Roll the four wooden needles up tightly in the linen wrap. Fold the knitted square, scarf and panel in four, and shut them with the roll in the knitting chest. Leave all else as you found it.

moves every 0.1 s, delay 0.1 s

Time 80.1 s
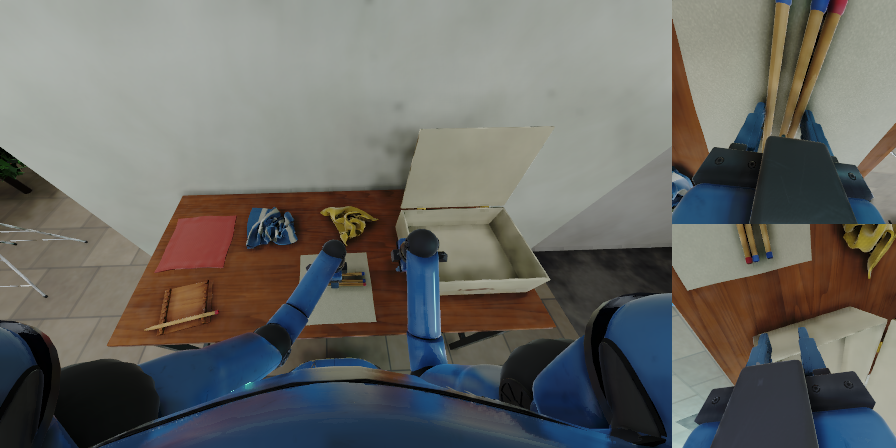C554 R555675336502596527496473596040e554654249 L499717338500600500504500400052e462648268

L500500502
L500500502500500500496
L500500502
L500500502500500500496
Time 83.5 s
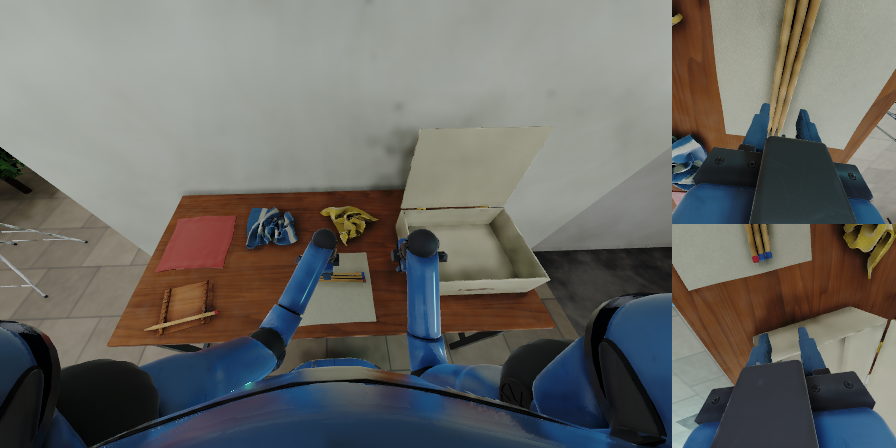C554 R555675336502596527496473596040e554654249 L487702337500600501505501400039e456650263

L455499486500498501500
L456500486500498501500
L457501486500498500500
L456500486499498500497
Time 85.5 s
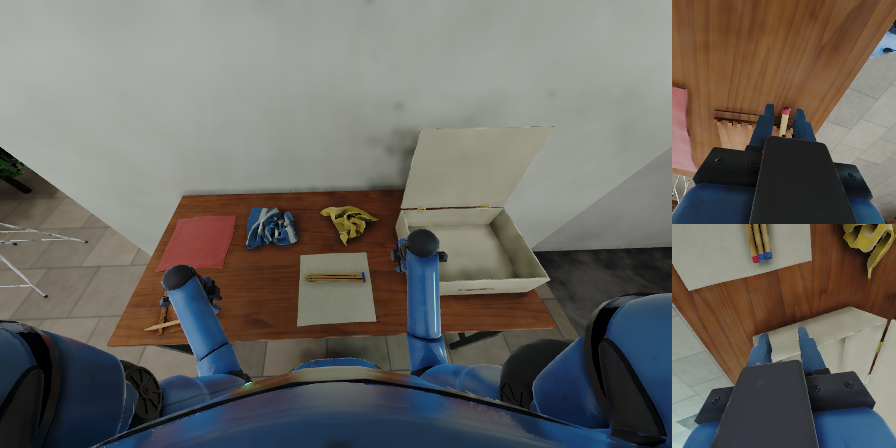C554 R555675336502596527496473596040e554654249 L391702306501600501521500402029e441654245

L455500487500498501500
L455499487500498501500
L456499487500498501500
L461505489499498500497
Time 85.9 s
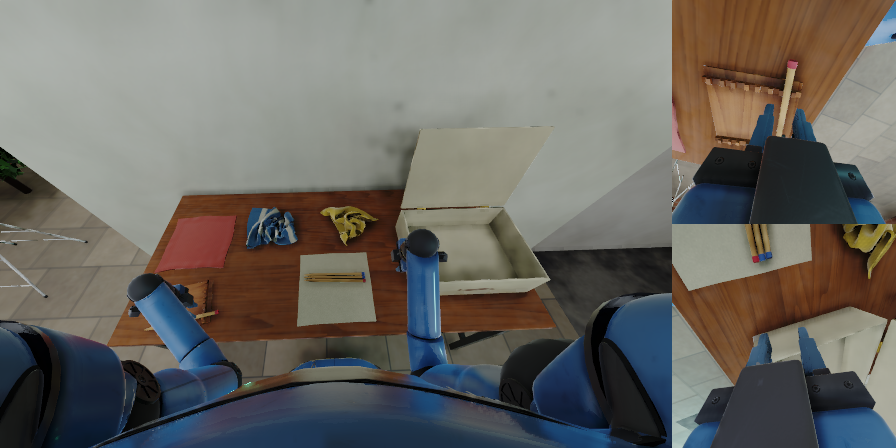C554 R555675336502596527496473596040e554654249 L372702300500600501524501403029e433653250

L469514491
L481519494500499501500
L493519498
L499516500
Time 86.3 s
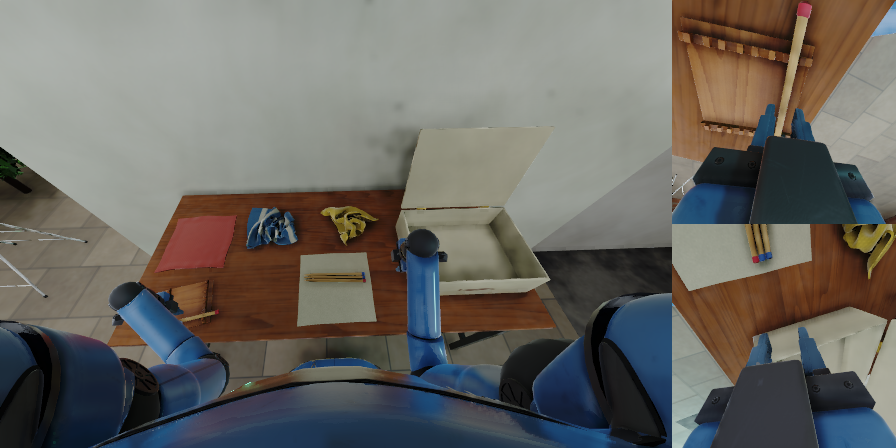C554 R555675336502596527496473596040e554654249 L363709297500600500526500403026e428652252

L500512500
L500509500
L500507500
L500504500
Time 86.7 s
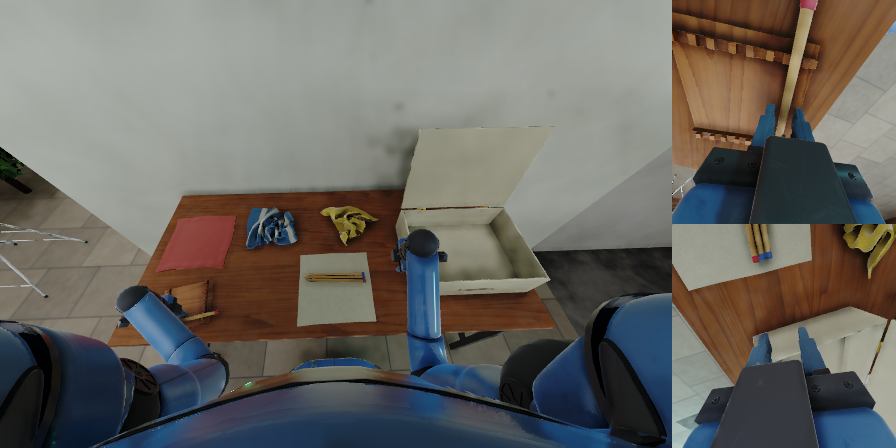C554 R555675336502596527496473596040e554654249 L362714297500600500526500403026e428652252

L500502500
hold
hold
L501499500500500500482
hold
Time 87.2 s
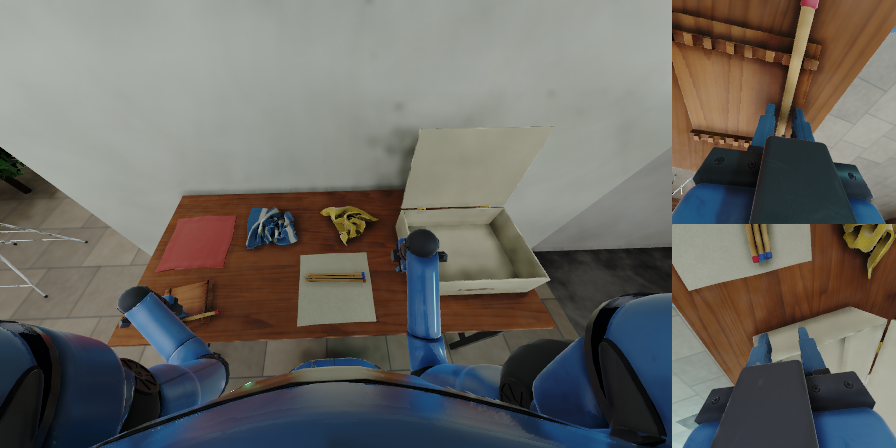C554 R555675336502596527496473596040e554654249 L363714297500600500526500403026e428652252

L500500500
hold
hold
hold
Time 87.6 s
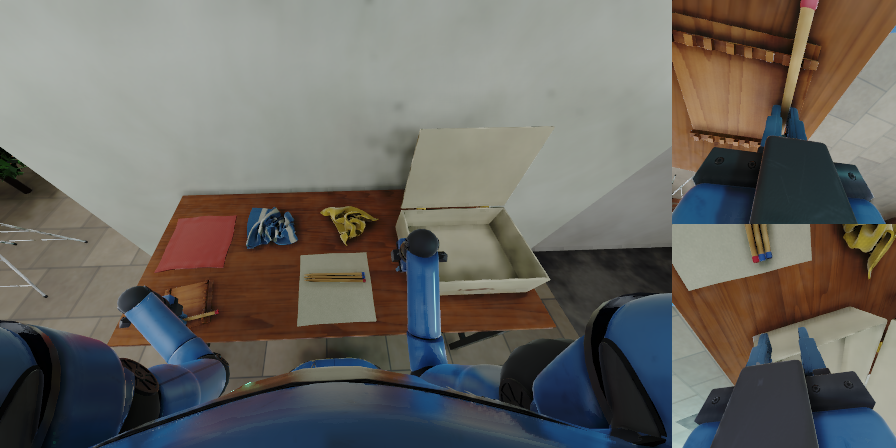C554 R555675337502596527496473596040e554654249 L363714297500600500526500403011e428652252

hold
L500500500500500500497
L500500500500500500497
L500499500500500500497
L500500500500500500497
L500500500500500500497
L500500500500500500497
L500498500500500500497
L500491500500500500497
L500483500500500500497
L502474500500500500497
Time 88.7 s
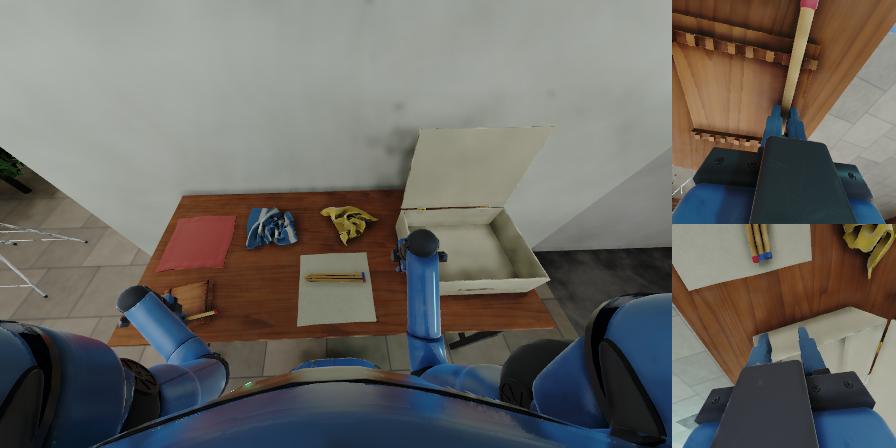C554 R555675336502596527496473596040e554654249 L363712297500600500526500403011e428652252

L507468502500500500497
L521473506500501500497
L534482511500502500497
L542492513500503499497
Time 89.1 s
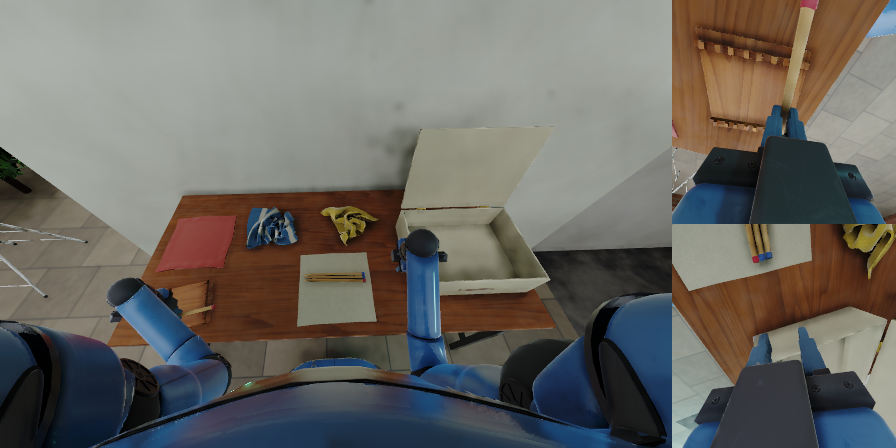C554 R555675337502596527496473596040e554654249 L369700299499600501525501403011e433653250

L545498514500503499497
L545500514500503499497
L544500514500503500497
L544500514500502500497
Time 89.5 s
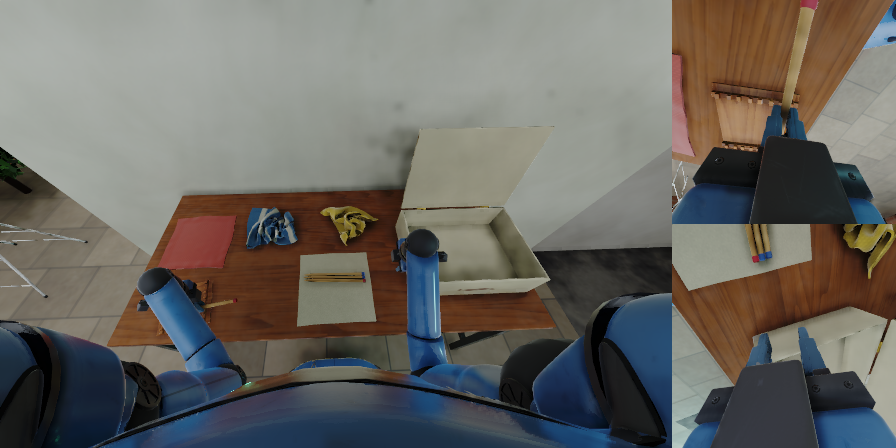C554 R555675336502596527496473596040e554654249 L388698306500600500520500402011e441654246

L545500514500502499497
L545500515500503499497
L545500515500503499497
L545500514500503499497
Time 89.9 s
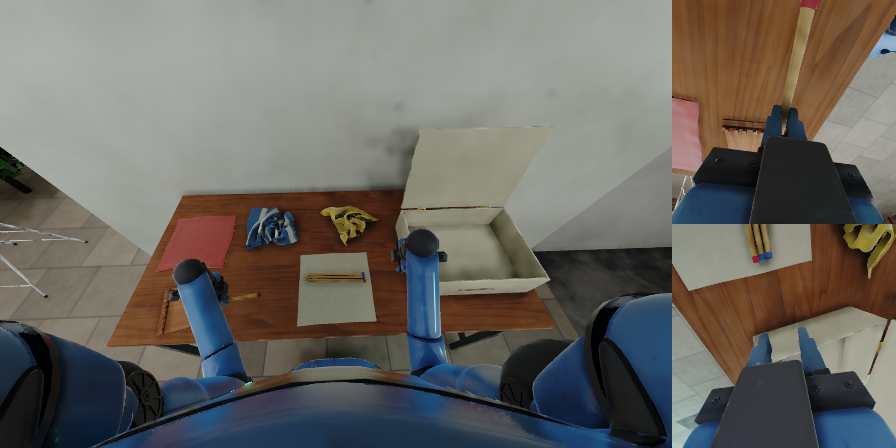C554 R555675337502596527496473596040e554654249 L408698312499600500517500401011e445654242

L545500514500503499497
L545500514500502500497
L545500515501502500497
L545500515501503499497
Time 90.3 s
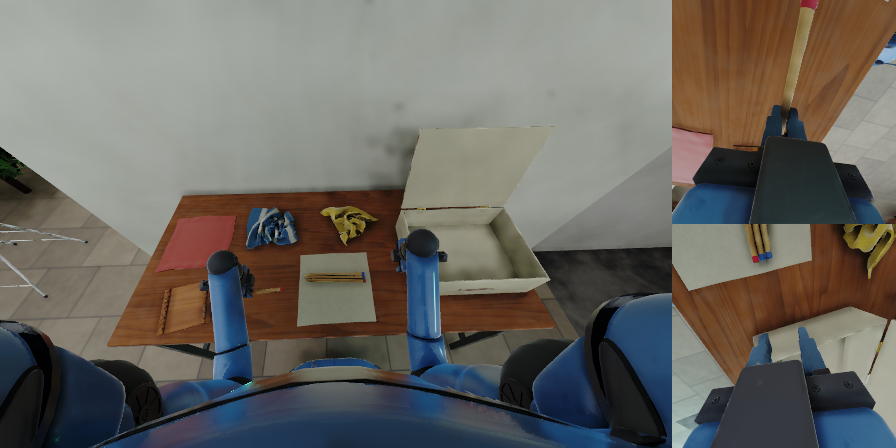C554 R555675337502596527496473596040e554654249 L428698318499600500513500401011e446654242

L545500515500503499497
L544500515500503499504
L544500515500503499500
L545500515500502499500
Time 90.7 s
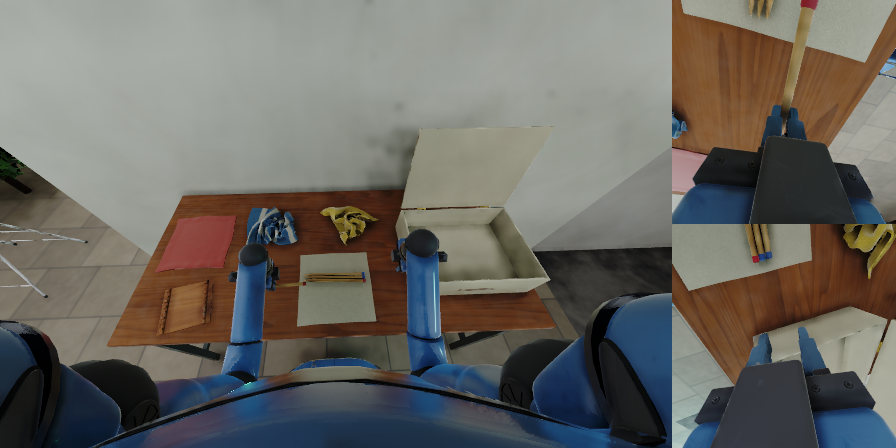C554 R555675337502596527496473596040e554654249 L445698324499600500509500400011e446654245

L545500515500502499500
L545500514500503499500
L545500515500503500500
L545500515500503500500
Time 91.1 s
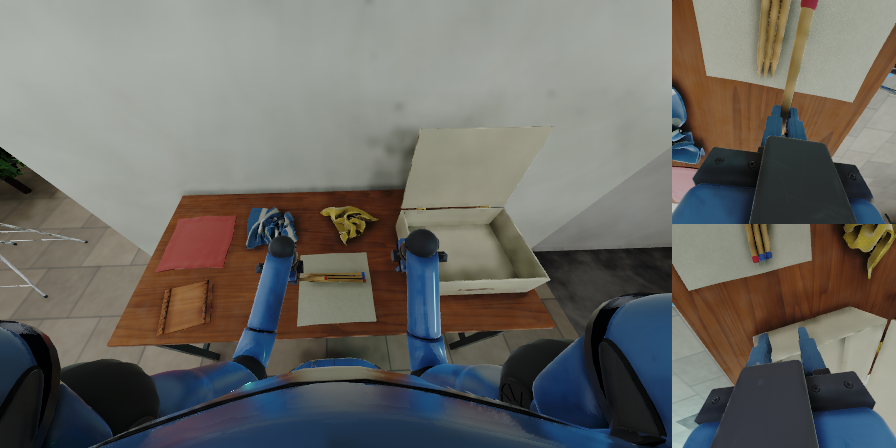C554 R555675336502596527496473596040e554654249 L467699331500600500504500400011e451653255

L545501514
L544507513501502499500
L542513510
L536518506500501499500
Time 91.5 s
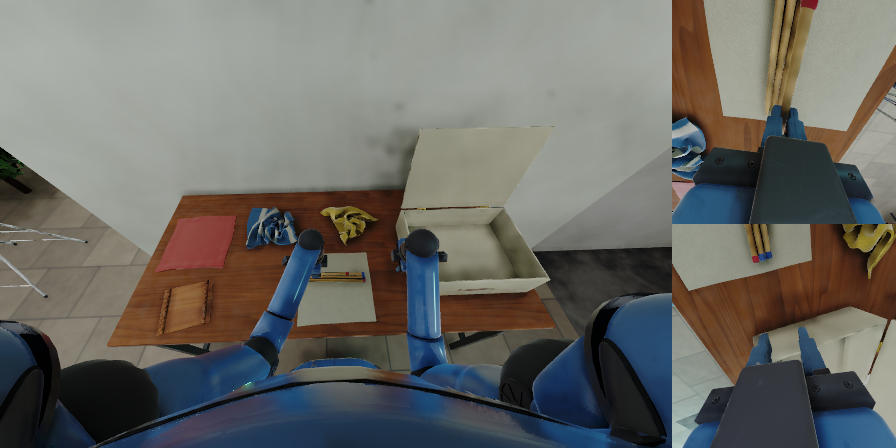C554 R555675336502596527496473596040e554654249 L486701337499600500501500400011e457650264

L529522503
L522520501
L515514501
L507511500
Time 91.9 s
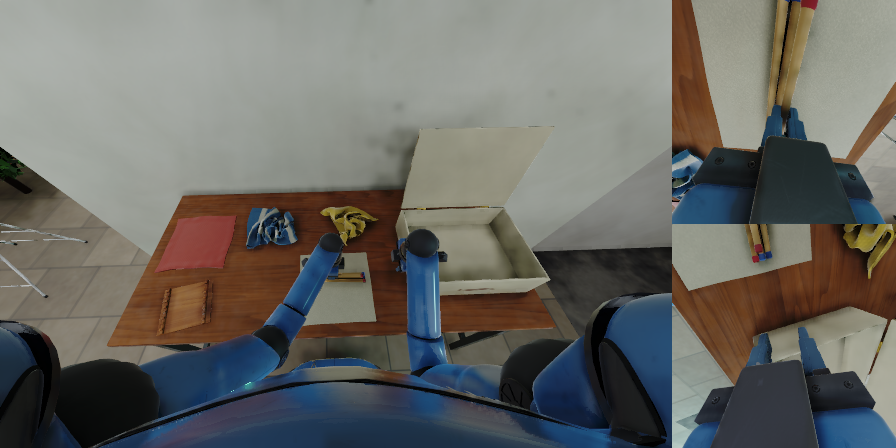C554 R555675336502596527496473596040e554654249 L498709338500600500501500400011e462648268

L502509500
L500507500
L500505500
L500504500
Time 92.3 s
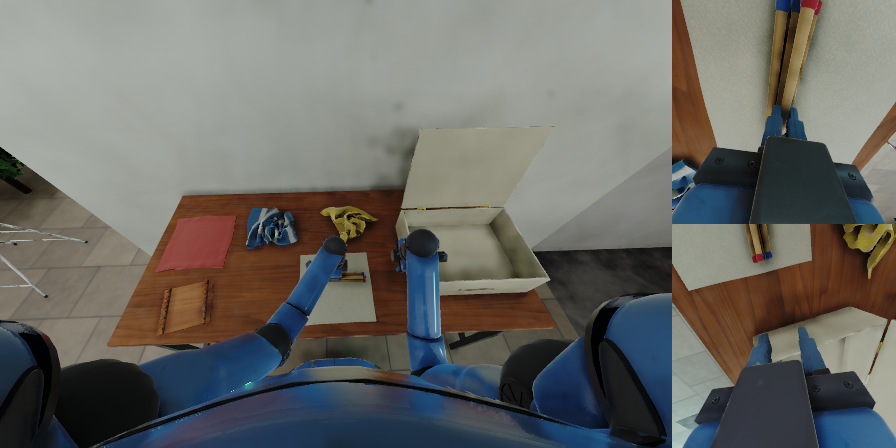C554 R555675336502596527496473596040e554654249 L499713338500600500500500400011e462648268

L500503500
hold
L500500500
hold
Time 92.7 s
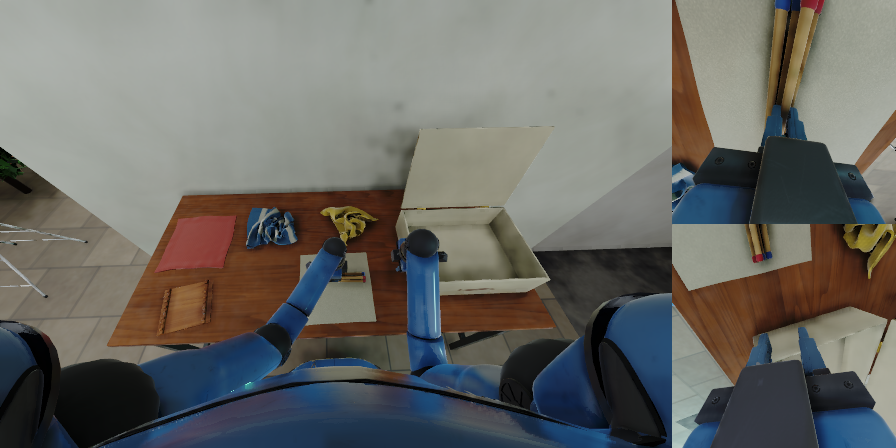C554 R555675336502596527496473596040e554654249 L499714338500600500500500400011e462648268

hold
L500500500
hold
hold
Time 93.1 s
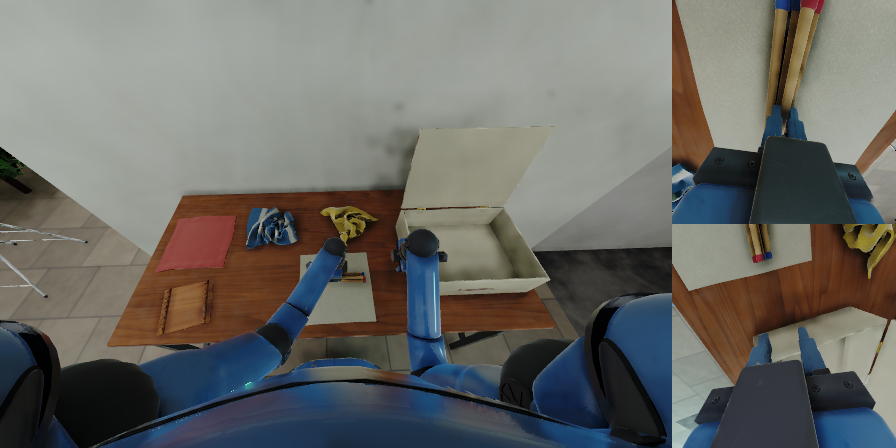C554 R555675336502596527496473596040e554654249 L499714338500600500500500400011e462648268

hold
L500500500500500500510
hold
hold
hold
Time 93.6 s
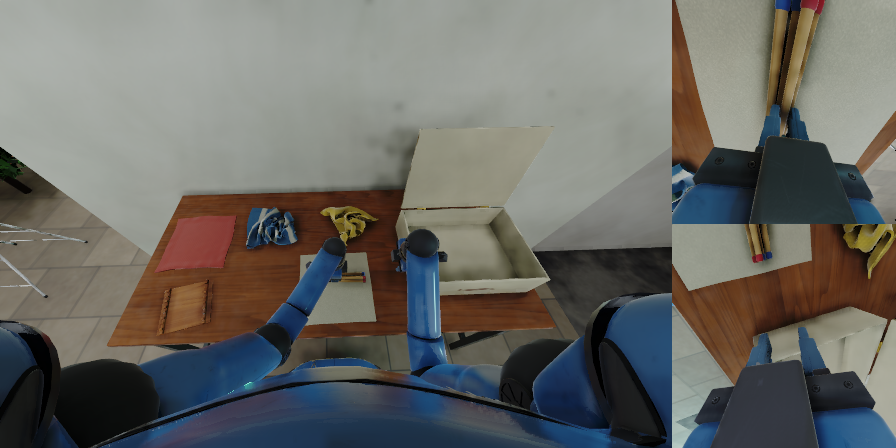C554 R555675336502596527496473596040e554654249 L499715339500600500500500400021e462648268

hold
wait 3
L500498500
L499495500
L499491499
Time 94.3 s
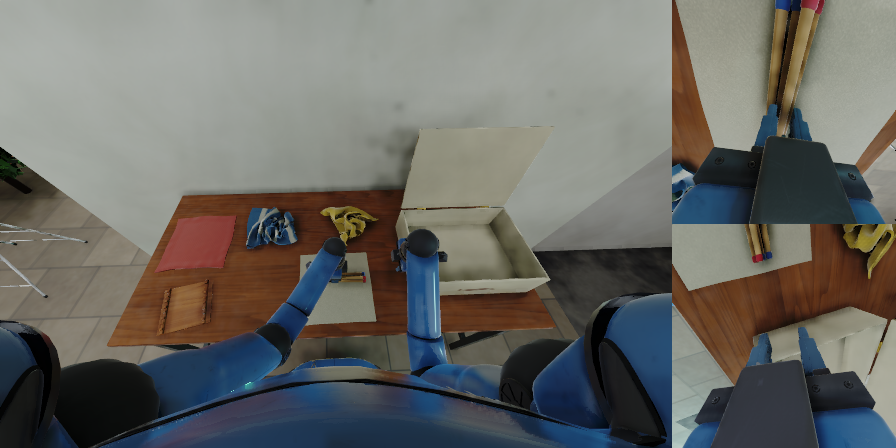C554 R555675336502596527496473596040e554654249 L499714339500600500500500400021e462648268

L500487499
L500489500
L500495500
hold
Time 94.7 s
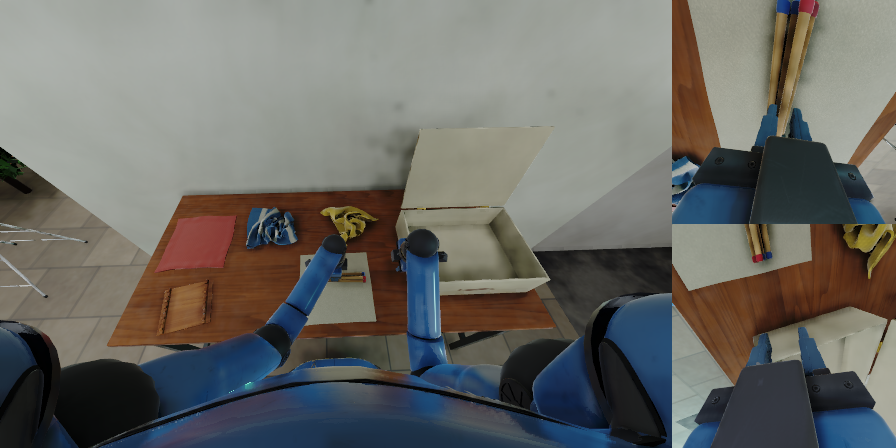C554 R555675337502596527496473596040e554654249 L499710339500600500500500400021e462648268

hold
R495504504499500500500 L497498503
R489508509497500500500 L494495507500499500505
R482512514495500500500 L491494511500498500500
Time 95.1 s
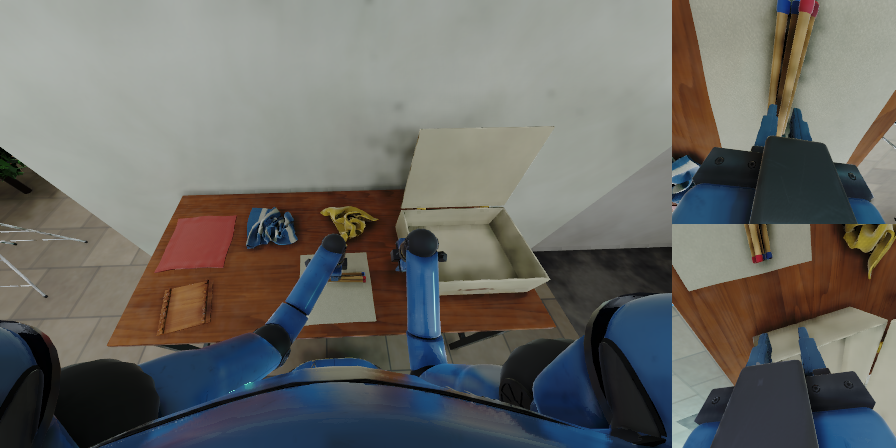C554 R554676337502596527496473596040e554654250 L499709339500600500500500400021e462648268

R477516518494500501497 L488494514500498500508
R473520521494500501500 L484496517500498500500
R471522523493499501500 L482498519
R470522523493499501500 L482500519500499500500
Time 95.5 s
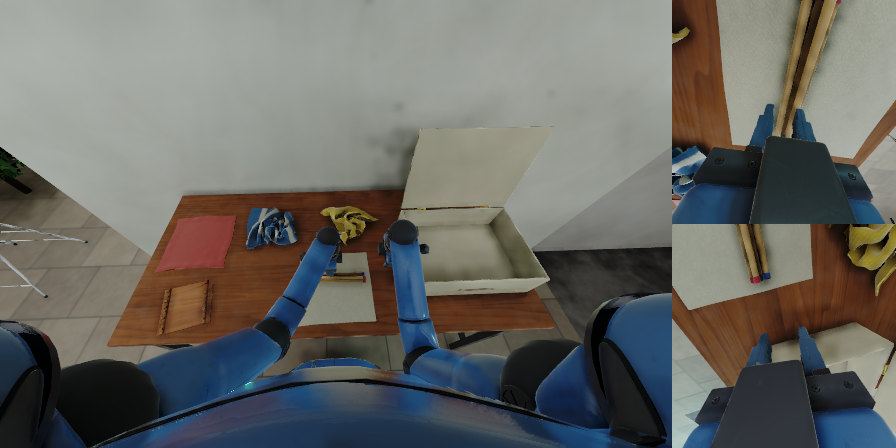C554 R543684346502599517496483599037e551652263 L493707346500600500504500400029e461647273

R469521523493500501500 L481502519500499501504
R470522523493500501500 L481503518
R471523523493500501500 L482503518
R474528520494500501500 L482505518
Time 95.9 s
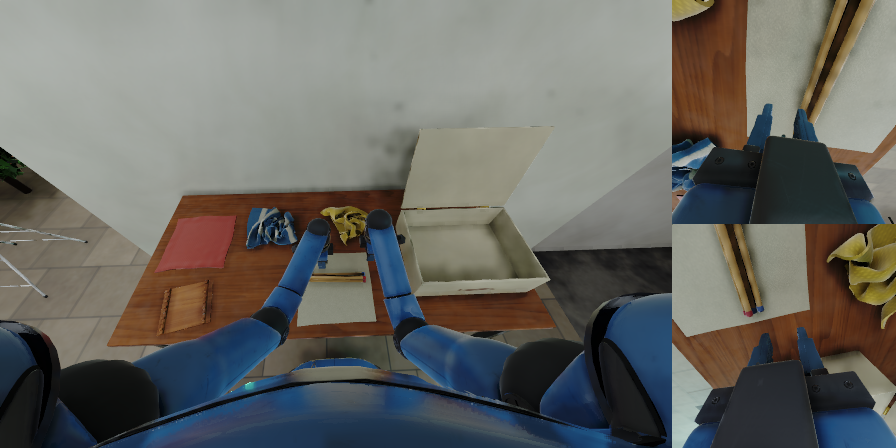C554 R530694356501600505496495600037e546647278 L484708354500600500504500400033e459644279

R478532516496500501500 L482507517501500500503
R485535511 L486510514
R490533507 L491513508500500500500
R494527503 L497513503
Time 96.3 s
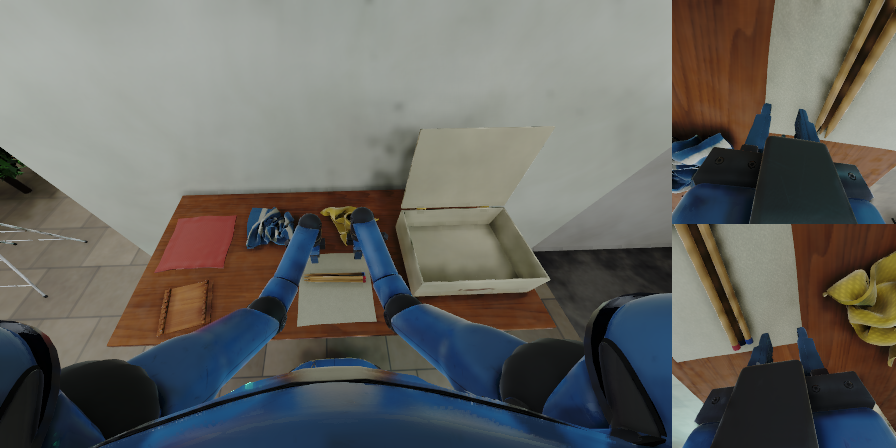C554 R521709362500600499496501600037e542643286 L478712361500600500505500400036e458641284

R497519502 L499510501
R499509501 L500506500
R499502500
hold
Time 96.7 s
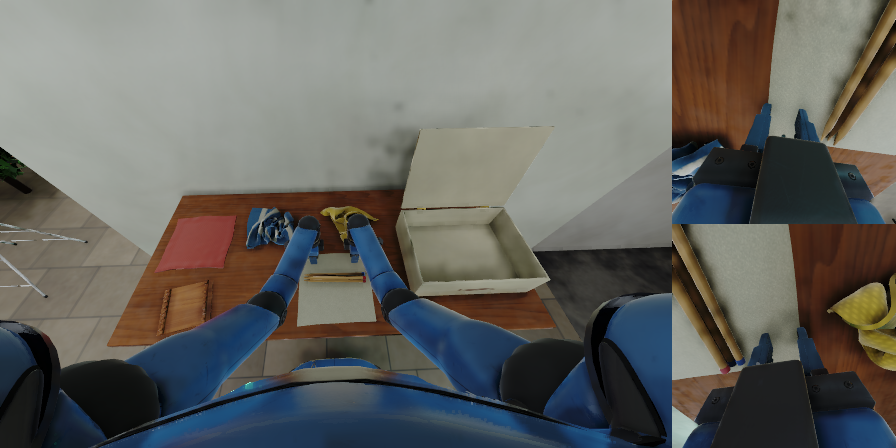C554 R520716363500600500496500600037e541642288 L477716361500600500504500400036e458641285

hold
hold
R501502500 L500501499
R501504499 L500503499
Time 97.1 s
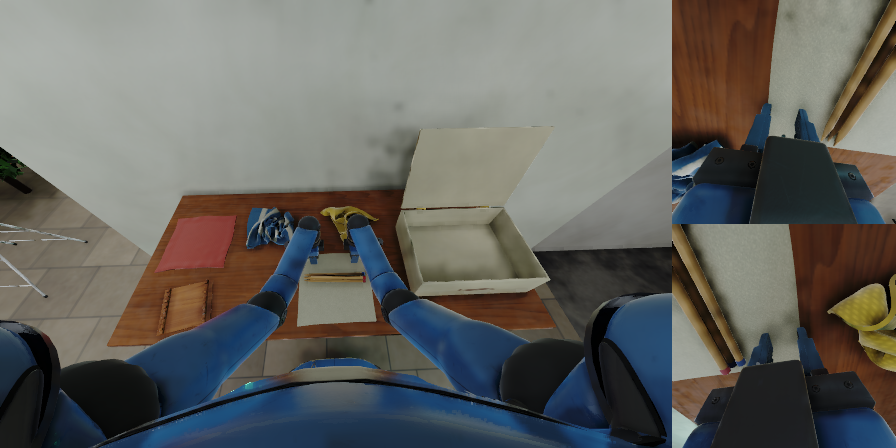C554 R520716363500600500496500600037e542642288 L477716361500600500504500400036e458641285

R500503499 L500504499
R500503500 L500503500
R500502500 L500502500
R500501500 L500501500
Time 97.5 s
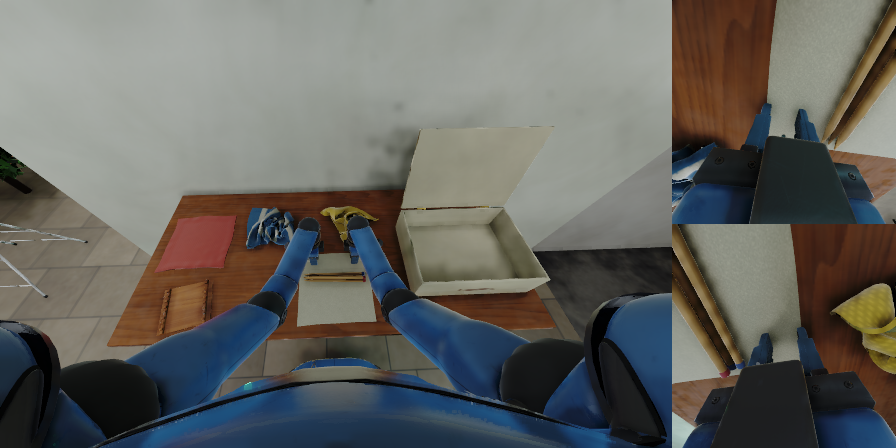C554 R520718363500600500496500600037e541642288 L477718361500600500504500400036e458641286

hold
hold
hold
R500501500 L500501500
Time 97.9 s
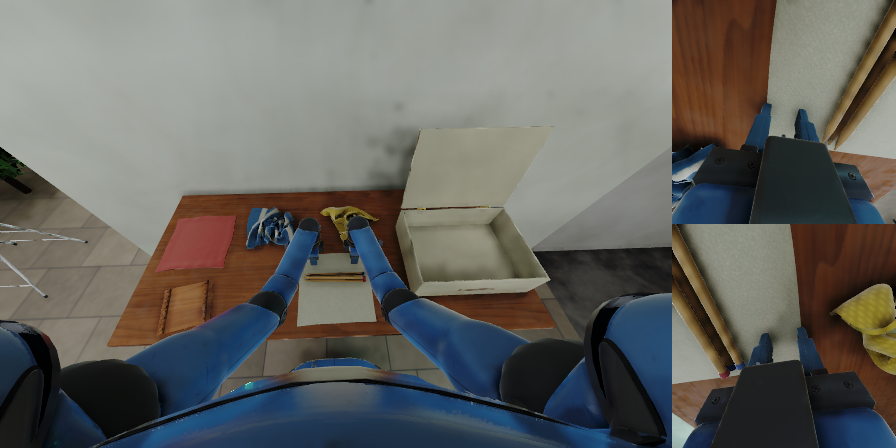C554 R520718363500600500496500600037e541642288 L477718361500600500505500400036e458641286

R500503500 L500502500
R500503499500500500497 L500503500
R500504499
hold
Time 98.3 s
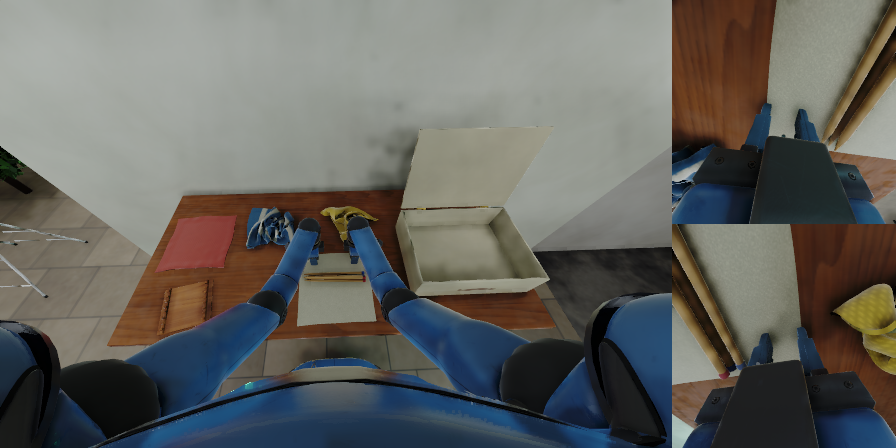C554 R520718364500600501496499600037e541642289 L477718362500600501504501400036e458640287

R500504499499500500508 L500504500
hold
R500504500499500500497 L500503500500500500495
hold
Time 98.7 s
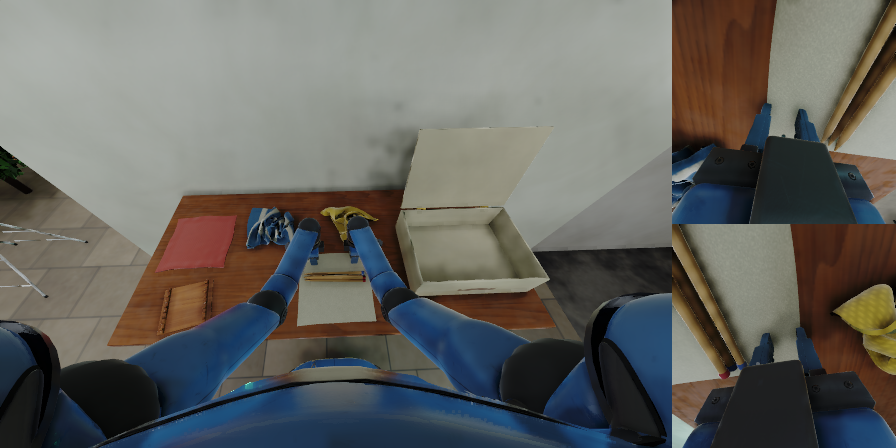C554 R520718364500600500496500600034e541642289 L477718362500600501504501400036e458641287

R500504499
hold
hold
hold
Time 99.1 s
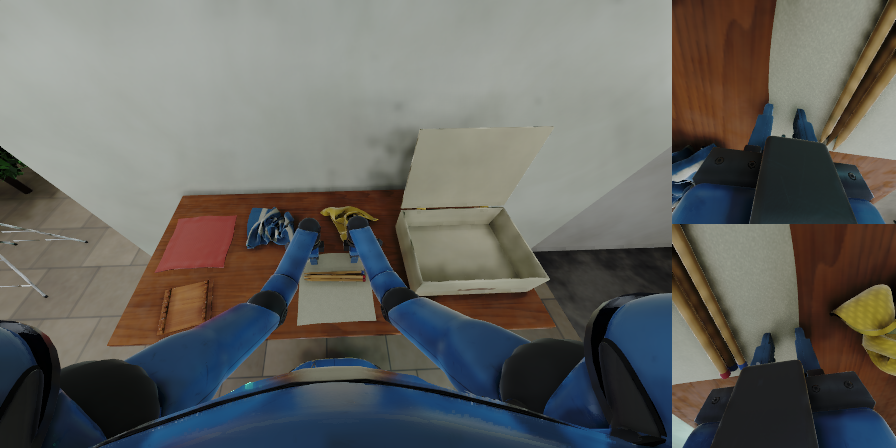C554 R519718364500600500496500600032e541642289 L477718362500600501504501400031e458641286

R500504499500499500496 L500504499500500500496
R500504498
R501504497499500500495 L500503498499500500496
R501504496 L500503497
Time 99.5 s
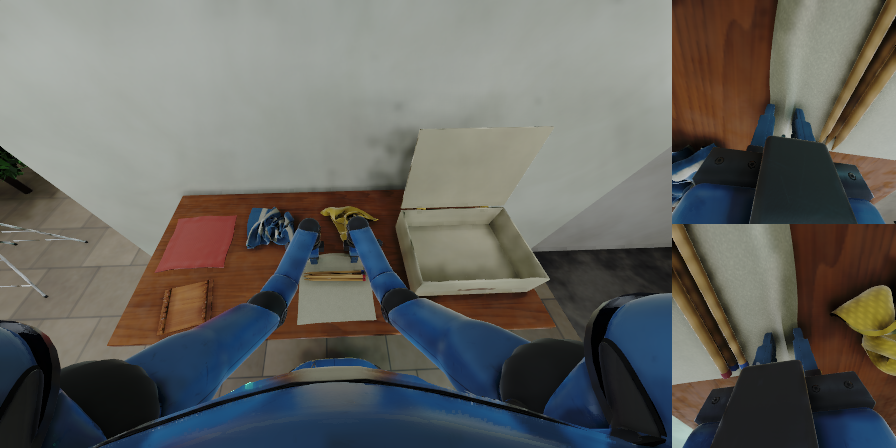C554 R519718364500600501495499600023e541642289 L477718362500600501505501400023e458641286

R501504496499500500497 L500503497500500500496
L500504496
R500503496499500500495 L500504496499500500496
R500503495 L500504495499500500500
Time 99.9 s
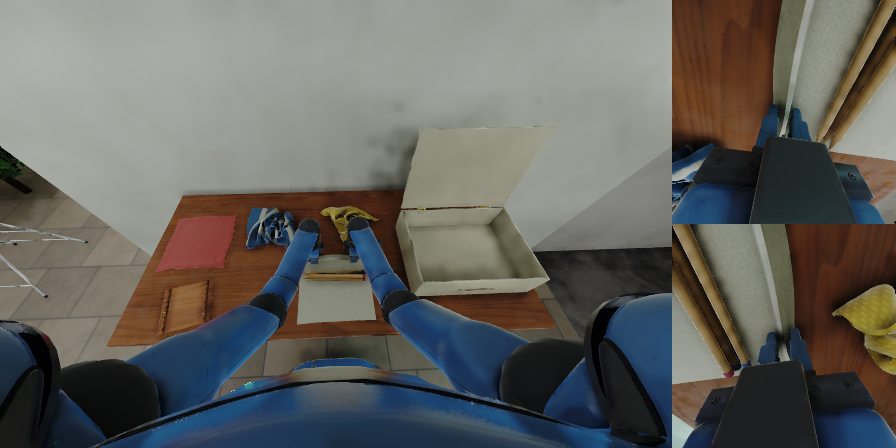C554 R520718363500600500495500600015e542642288 L477718361500600501505501400016e458641285

R501503496500500500496 L500503496500500500496
R501504496 L500504496
R500504496499500500497 L499504496499500500497
R500504495 L499504495
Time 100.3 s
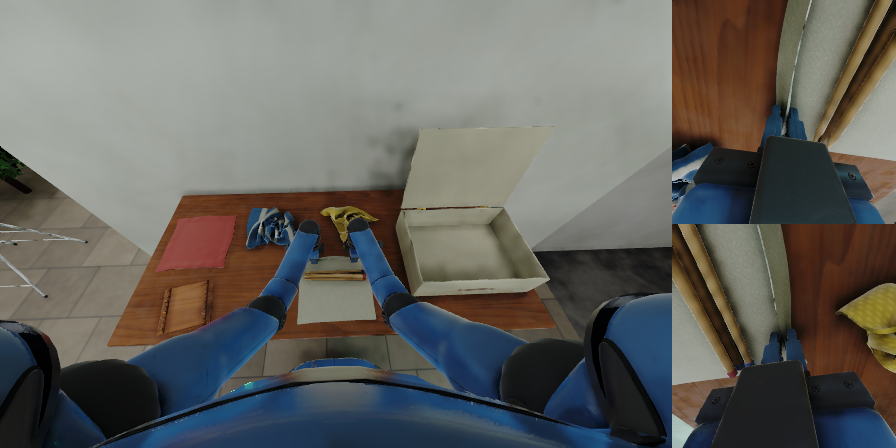C554 R520718362500600501495499600007e542643286 L477718360500600501505501400007e458642284

R501504496499500500497 L500503496499500500497
R501504496 L500504496
R501504496 L500504496
R500504496 L500504495
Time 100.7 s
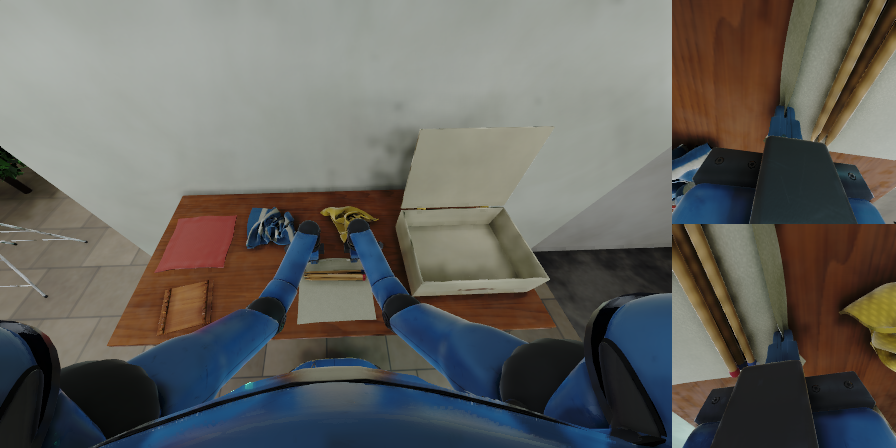C554 R520718361500600501495499600002e542644285 L477718359500600501505501400003e458643283

R500503495 L500504495
L500504495
R501504496
L500505497
